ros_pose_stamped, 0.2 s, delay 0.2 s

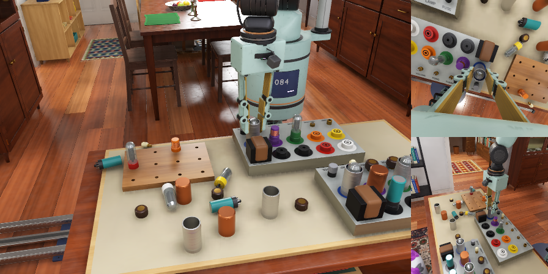R 596 -264 128, 0 -1 -100, 17 -99 1, 38. Base. Camera 1454 -517 617, -85 11 -52, 15 99 -3
pose: {position: {x: 0.5958, y: -0.2635, z: 0.1279}, orientation: {x: 0.996, y: 0.085, z: -0.001, w: 0.006}}
gripper: {position: 0.0381}
base: {forward: 0.0000, left: 0.0000, turn_left: 0.000}

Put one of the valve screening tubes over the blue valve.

pose: {position: {x: 0.5957, y: -0.2636, z: 0.1184}, orientation: {x: 0.996, y: 0.085, z: 0.000, w: 0.007}}
gripper: {position: 0.0295}
